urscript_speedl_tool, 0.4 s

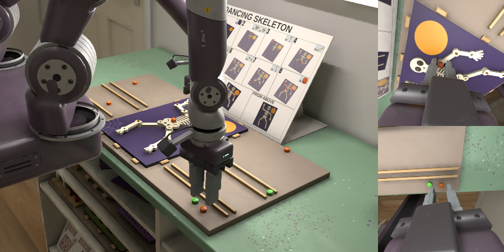R 42 551 783, 0 100 0, 70 0 -71, 30. L 43 560 1146, -1 100 0, -61 -1 -79, 23. Base. Camera 610, 1 46 89, 100 -2 0

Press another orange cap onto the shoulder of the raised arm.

speedl(in_tool([-0.001, 0.000, 0.000, 0.00, 0.00, 0.00]), a=5) # right
rq_move(174) # right
speedl(in_tool([-0.005, 0.000, -0.012, 0.00, 0.00, 0.01]), a=5) # left
rq_move(180) # left
set_base([0.000, 0.000, 0.000])
